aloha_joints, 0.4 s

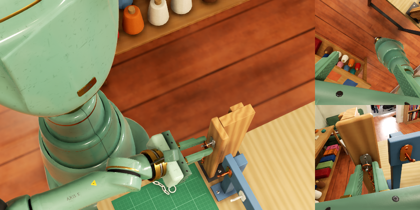R joints 48 27 -70 102 -127 29 -16, 454 78 236, 32 88 -35, 94 -35 -1, 20. L joints 20 111 -4 122 151 -113 65, 291 422 422, 0 0 -100, 0 -100 0, 110. Torso joints 497. Base. Camera 629 -251 1306, -28 28 -92, 72 69 -1
[0.345, 1.929, -0.065, 2.126, 2.643, -1.965, 1.137, 1.00, 0.842, 0.476, -1.221, 1.778, -2.211, 0.507, -0.275, 0.18, 0.497, 0.000, 0.000, 0.000]

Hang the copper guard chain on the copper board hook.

[0.344, 1.929, -0.063, 2.126, 2.643, -1.964, 1.138, 1.00, 0.855, 0.545, -1.211, 1.836, -2.160, 0.512, -0.293, 0.00, 0.497, 0.000, 0.000, 0.000]
